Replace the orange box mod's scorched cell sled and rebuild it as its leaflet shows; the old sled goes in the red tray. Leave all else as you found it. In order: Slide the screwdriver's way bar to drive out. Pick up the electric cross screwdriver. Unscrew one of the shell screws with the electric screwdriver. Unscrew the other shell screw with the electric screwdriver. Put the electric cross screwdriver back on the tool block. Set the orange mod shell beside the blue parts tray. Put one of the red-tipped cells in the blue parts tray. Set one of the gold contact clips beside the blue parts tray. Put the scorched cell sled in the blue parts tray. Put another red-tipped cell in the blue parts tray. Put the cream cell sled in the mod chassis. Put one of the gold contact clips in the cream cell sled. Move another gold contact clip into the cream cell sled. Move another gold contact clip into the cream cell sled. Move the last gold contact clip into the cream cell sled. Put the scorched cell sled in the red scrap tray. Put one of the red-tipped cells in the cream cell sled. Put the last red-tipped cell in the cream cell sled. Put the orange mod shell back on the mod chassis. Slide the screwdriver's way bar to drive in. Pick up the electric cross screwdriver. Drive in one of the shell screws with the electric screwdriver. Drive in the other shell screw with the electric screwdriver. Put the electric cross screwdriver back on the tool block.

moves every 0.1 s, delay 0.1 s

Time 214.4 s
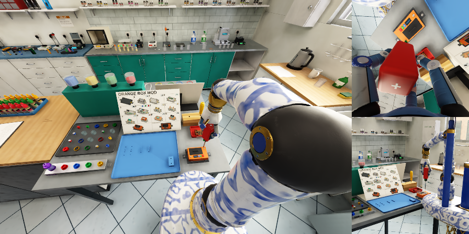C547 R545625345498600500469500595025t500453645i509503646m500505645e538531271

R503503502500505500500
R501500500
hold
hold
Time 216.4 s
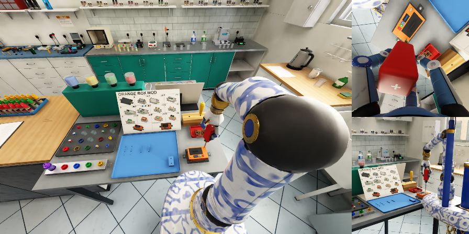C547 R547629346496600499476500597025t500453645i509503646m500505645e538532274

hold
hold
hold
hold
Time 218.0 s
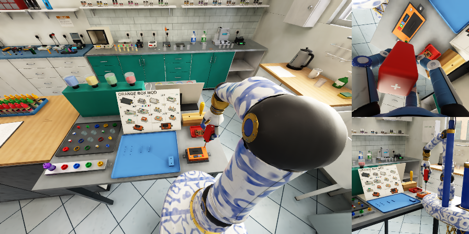C547 R547630346496600498475501597025t500453645i509503646m500505645e538532275

hold
R500504500
hold
hold
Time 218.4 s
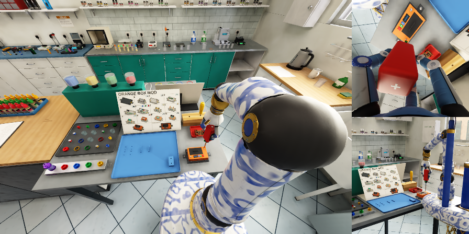C547 R547630346496600498475501597025t500453645i509503646m500505645e538532275

R500504499
hold
R500505500
hold
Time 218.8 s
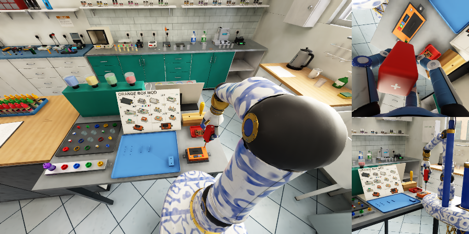C547 R546630346496600498475501597025t500453645i509503646m500505645e538532275

hold
hold
hold
hold
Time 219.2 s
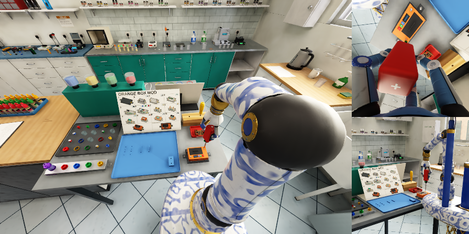C547 R546630346496600498475501597025t500453645i509503646m500505645e538532275

hold
hold
hold
hold
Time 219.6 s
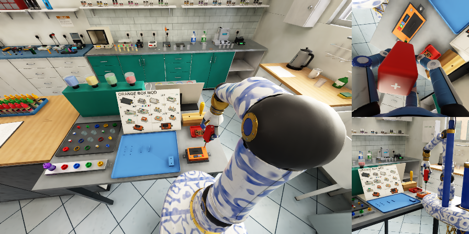C547 R546630346496600498474501597026t500453645i510503647m502505644e538532275

hold
Ri452477448m532474454
Rm530474455
hold
Rt500543484i451478447
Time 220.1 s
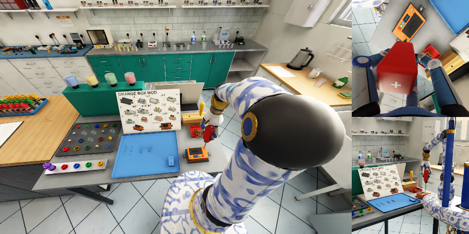C547 R546630346496600498474501596029t500453645i513502647m505506643e538532275

hold
R500504499501501499500
R499503499501495499500
R499502500500491500500
R499500500500492500500i452477448
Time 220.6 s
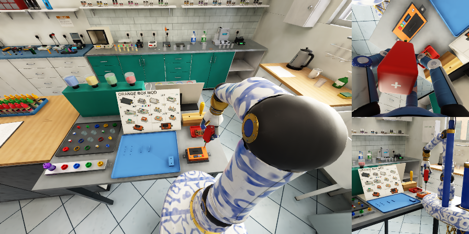C547 R546630346496600498468500595028t500453645i512503647m504505643e538532275

R499499500500495500500
R499497499
R500493501500501499500
R499488506500506499500
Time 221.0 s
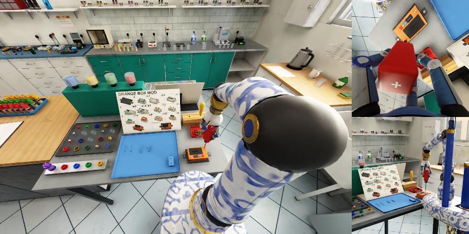C547 R546629346496600498462500592028t500453645i512502647m504505643e538532274

R496486512500513500500
R493488521500521501500
R491490529500528500500
R491490533500532500500
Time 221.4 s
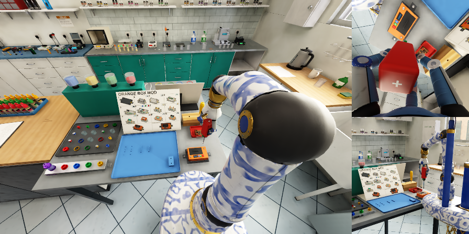C547 R543624355496600499492501600028t500453645i512502647m504505643e537532280

R490489533501534500500
R490489532501535501500
R491490533501534501500
R491491534500534500500
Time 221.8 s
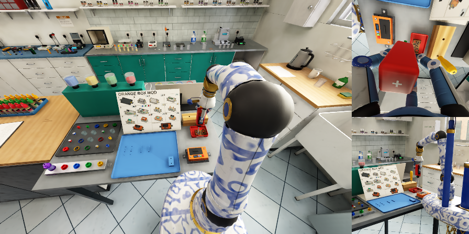C547 R539620368496600501536500593028t500453645i512502647m504505643e535534288

R492493535501534500500
R493496534501534500500
R494498534501535501500
R495500535501535501500
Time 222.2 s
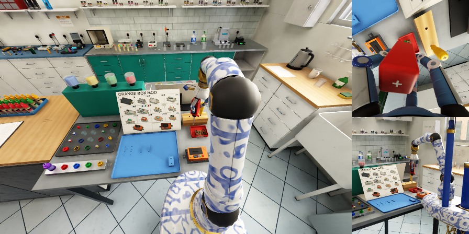C547 R536618385498600503582500557028t500453645i512502647m504505643e530541303

R496502534501533500500
R496503532501530500500
R498502527501526500500
R499501519501518501500
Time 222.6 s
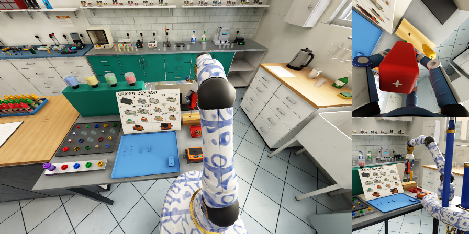C547 R534619399500600504599499515028t500453645i512502647m504505643e527549315

R500500511501511501500
R500500504
hold
hold
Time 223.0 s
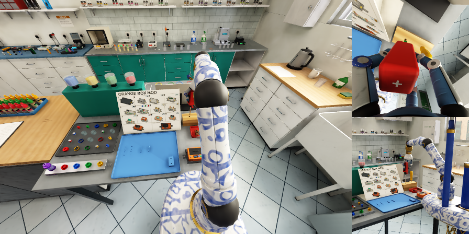C547 R534619402500600505600500505028t500453645i512502647m504505643e526551318

hold
hold
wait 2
R499500498501504500500
R498503497501507500500
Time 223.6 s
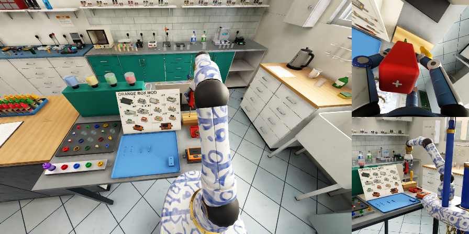C547 R534619402500600505600500505028t500453645i512502647m504505643e526551318

R498506498501505500500
R499508499501503500500
R500508500
R500509499
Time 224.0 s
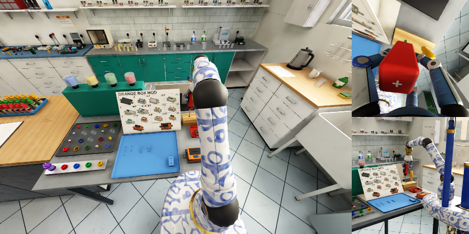C547 R533623401501600506600499497028t500453645i512502647m504505643e525550317

R500515499
R500520500
R500523500
R500524500
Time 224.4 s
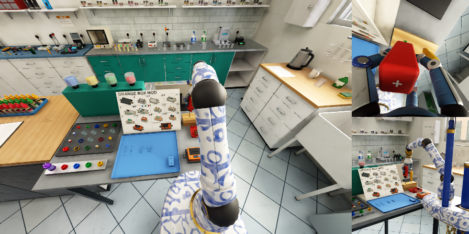C547 R533632401501600506600499497028t500453645i512502647m504505643e524551318

R500519500
R500513499
R500505499
hold
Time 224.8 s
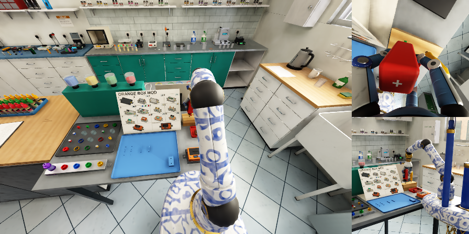C547 R533639401501600506600499497028t500453645i512502647m504505643e524553319

R500499500
hold
Rt500534490i460481464m527479468
Rt500512498i484492491m511491491
Rt500499500i500500501m499500500
R500498500t500499500i501500500m499500500
R500498500t500499500i501501499m499500499
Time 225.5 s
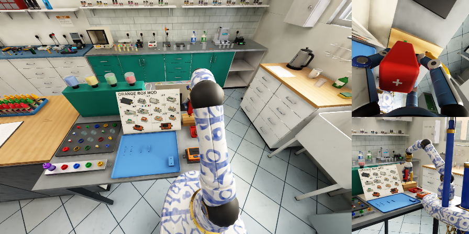C547 R533638401501600506600499497032t500450646i514504649m502507644e524553319

R500498499t500499500i501501499m499500499
R500498499t500496500i504503499m493502500
R500498500t500489500i512509499m482507502
R500496500t500485500i520515499m469514502
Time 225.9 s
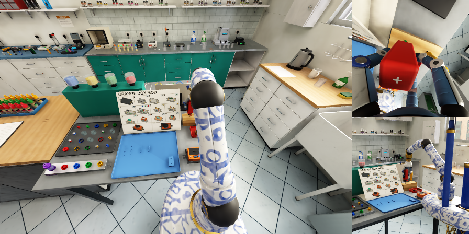C547 R533638401501600507600499497036t500447646i516505647m499508644e524552319

R499489500t500483501i527518500m462515502
R498480499t500487501i523516500m466514501
R498471499t500493500i515510499
R499464498t500499500
